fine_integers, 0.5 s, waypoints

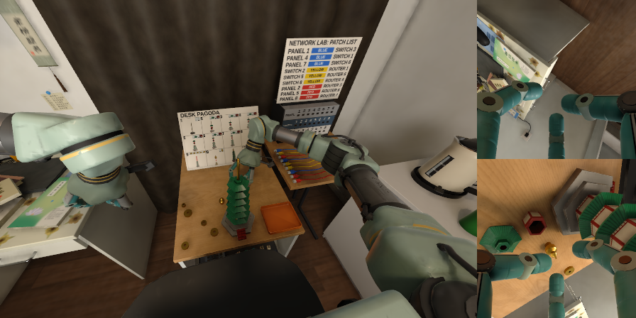R 521 -133 110, -30 39 -87, -53 69 49, 31, tips 0 -14 132, 24 14 147, -24 14 147. L 410 238 289, 32 46 -83, -46 -69 -56, 29, tips 0 14 133, 23 -13 147, -23 -13 147. Base. Camera 108 -21 613, 73 -18 -66, -24 -97 0
52073,-13260,10973,9284,-27375,-7123,3083,0,-1420,13235,2415,1430,14718,-2417,1411,14672,40994,23832,28949,-24563,7442,-2394,2856,0,1413,13278,2278,-1309,14674,-2287,-1325,14683,0,0,0

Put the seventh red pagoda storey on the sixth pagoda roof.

52264,-13148,1816,6602,-28590,-7430,3098,0,-1418,13241,2416,1440,14713,-2422,1420,14668,40998,23833,28949,-24566,7440,-2393,2810,0,1350,13252,2256,-1261,14674,-2226,-1259,14676,11,-3,-1
